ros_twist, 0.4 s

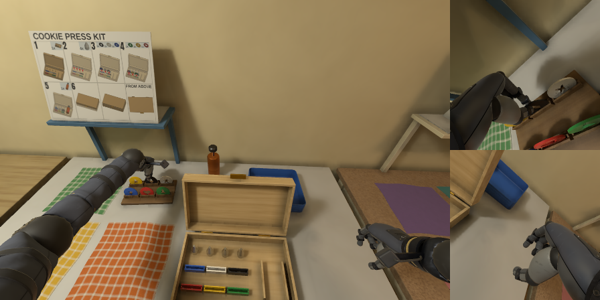R 382 -371 152, -1 0 -100, 100 0 -1, 27, tips 15 18 124, 15 76 125, 6 44 75, -10 40 66, -22 39 59. L 728 354 66, -1 18 -98, -100 -7 0, 0, tips 16 -39 124, 19 -51 126, 6 -45 63, -10 -42 56, -22 -42 51. Base. Head 1 38. Camera 136 2 689, 79 2 -62, 3 -100 0

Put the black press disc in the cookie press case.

right_twist: {linear: {x: 0.000, y: 0.000, z: 0.000}, angular: {x: 0.00, y: 0.00, z: 0.00}}
right_gripper: {position: 0.027}
right_thumb: {thumb_x: 0.000, thumb_y: 0.000, thumb_z: 0.000}
right_index: {index_x: 0.000, index_y: 0.000, index_z: 0.000}
right_middle: {middle_x: 0.000, middle_y: 0.000, middle_z: 0.000}
right_ring: {ring_x: 0.000, ring_y: 0.000, ring_z: 0.000}
right_little: {little_x: 0.000, little_y: 0.000, little_z: 0.000}
left_twist: {linear: {x: -0.001, y: 0.000, z: 0.051}, angular: {x: -0.02, y: 0.00, z: -0.02}}
left_gripper: {position: 0.000}
left_thumb: {thumb_x: 0.000, thumb_y: 0.000, thumb_z: 0.000}
left_index: {index_x: 0.000, index_y: 0.000, index_z: 0.000}
left_middle: {middle_x: 0.000, middle_y: 0.000, middle_z: 0.000}
left_ring: {ring_x: 0.000, ring_y: 0.000, ring_z: 0.000}
left_little: {little_x: 0.000, little_y: 0.000, little_z: 0.000}
cmd_vel: {linear: {x: 0.000, y: 0.000}, angular: {z: 0.000}}
head: {pan: 0.00, tilt: 0.00}
